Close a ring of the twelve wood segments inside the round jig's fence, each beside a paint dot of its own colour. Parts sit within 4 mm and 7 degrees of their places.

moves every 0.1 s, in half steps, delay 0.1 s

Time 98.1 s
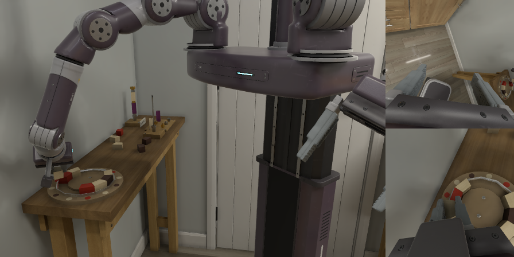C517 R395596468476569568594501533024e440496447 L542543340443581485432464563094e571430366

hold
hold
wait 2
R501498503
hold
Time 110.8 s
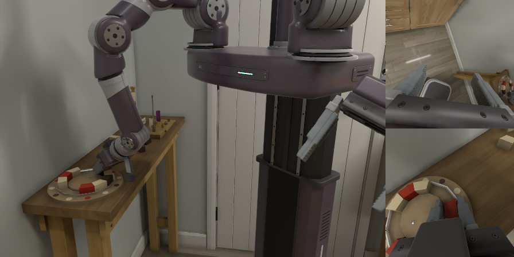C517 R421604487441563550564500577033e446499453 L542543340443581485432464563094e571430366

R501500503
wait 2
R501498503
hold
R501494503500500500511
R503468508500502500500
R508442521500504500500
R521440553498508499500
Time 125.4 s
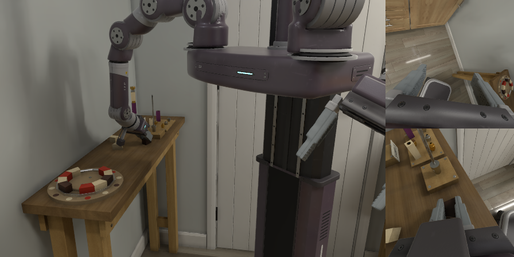C517 R447607570531567567591500458024e442500524 L542543341443581485432464563094e571430366

R492444492500476500500
R486448483501468498500
R480454470501464498500
R476464459502462501500
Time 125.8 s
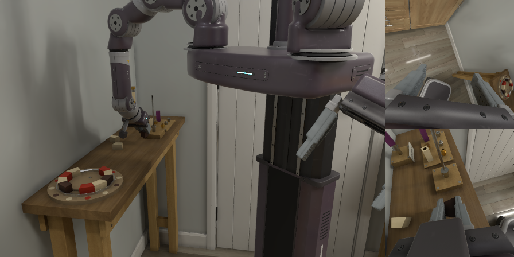C517 R445597569519567572597500474024e442489523 L542543341443581485432464563094e571430366

R472474453500462500500e488474471 Le499500502
R471480451500462500500
R469486450500462500500
R469490450499462502500
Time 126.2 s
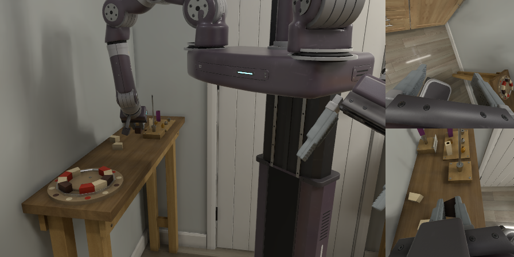C517 R440591559499567574600500502024e440483516 L542543340443581485431464563094e571430366

R471494446499462502500
R472496444500462500500
R469498445500462500500
R469498445500460500500
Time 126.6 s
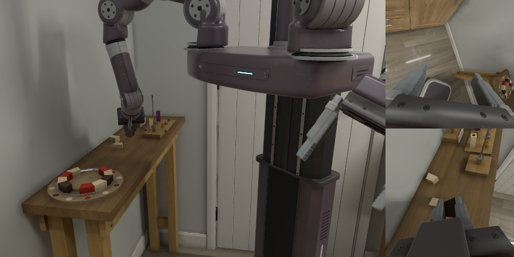C517 R432589546475567570594500533024e438482507 L542543340443581485432464563094e571430366

R469500445500460500500
R469500445499460502500
R470500444499460502500
R472500444500460500500
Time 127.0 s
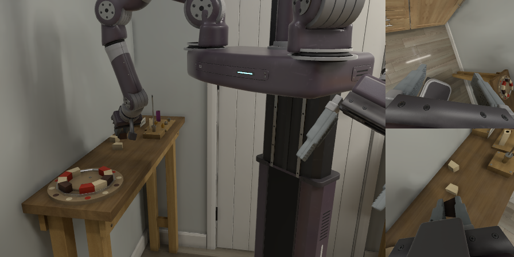C517 R426589536458567562583500556024e438483503 L542543340443581485432464563094e571430366

R472500442500460500500
R471498442498460499500
R471498442498460499500
R472498444499462502500
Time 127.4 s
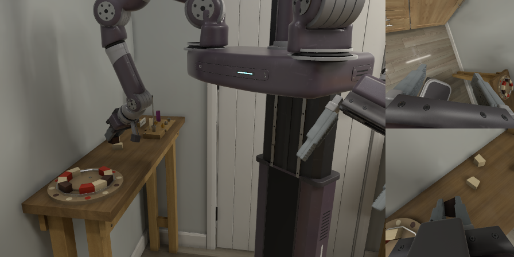C517 R420589523443567547563500577024e438483499 L542543340443581485432464563094e571430366

R472500442499462502500
R472502442500460500500
R472502442500460500500
R474502443500460500500
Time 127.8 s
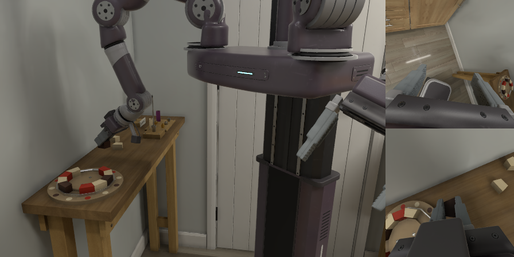C517 R414589511432567529539500592024e438483496 L542543340443581485432464563094e571430366

R474506443500460500500
R476508444499460502500
R480510450499460502500
R483512458500462500500
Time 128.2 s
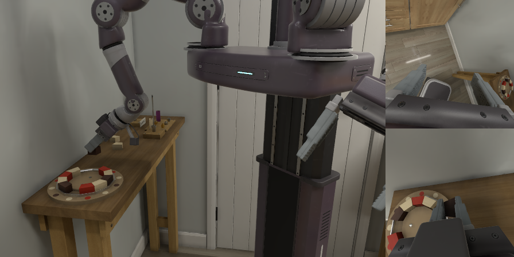C517 R408591498426567509511500599024e437484495 L542543340443581485432464563094e571430366

R488516467500462500500
R490516474500462500500
R494518482498462499500
R498514490500464500500
